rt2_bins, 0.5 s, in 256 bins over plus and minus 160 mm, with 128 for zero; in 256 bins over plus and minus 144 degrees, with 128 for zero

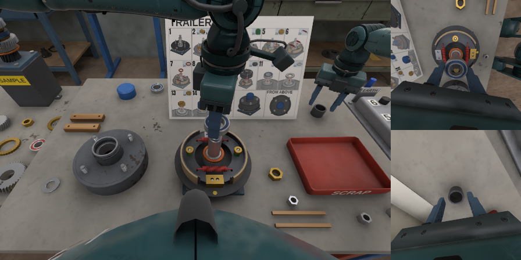R 583 -414 45, -1 0 -100, -50 -86 0, 53. L 371 -42 181, -1 0 -100, -97 26 1, 51. Base. Camera 108 0 451, 66 0 -75, 0 -100 0

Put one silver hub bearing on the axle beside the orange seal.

0 128 128 114 128 128 128 133 128 128 105 128 128 128 149 128 128 128
